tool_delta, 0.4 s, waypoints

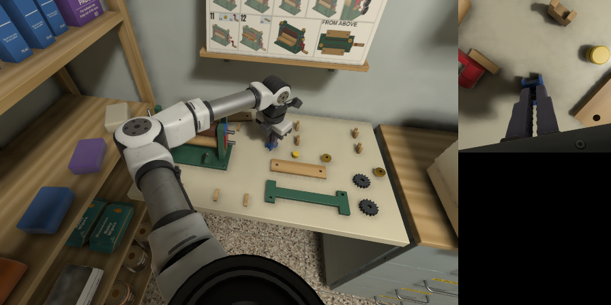R 151 572 538, 13 99 11, 65 0 -76, 7. Base. Head 10 50. Camera 604, 0 76 65, 100 0 0

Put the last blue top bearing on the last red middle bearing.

R430507376502500490493 B500500500 E499500
